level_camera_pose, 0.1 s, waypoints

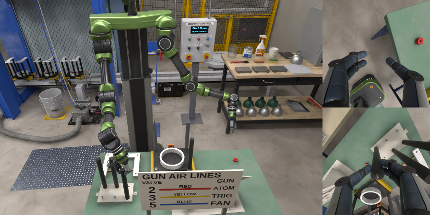R -223 960 795, -1 100 0, -82 -1 57, 17, tips 0 -17 144, 12 15 146, -12 18 146. L 545 1116 1328, 16 94 -29, -42 -20 -89, 43, tips 0 31 145, 12 -30 146, -12 -30 146. Base. Camera 1221, -1 56 83, 100 2 0
R444740449499600500418499557017t500500500i500500500m500500500 L636779582516594471458480411043t500500500i500500500m500500500 B500500500

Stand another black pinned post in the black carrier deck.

R444736449500600500418500557002t500513495i500490497m500486495 L636779582516594471458480412044
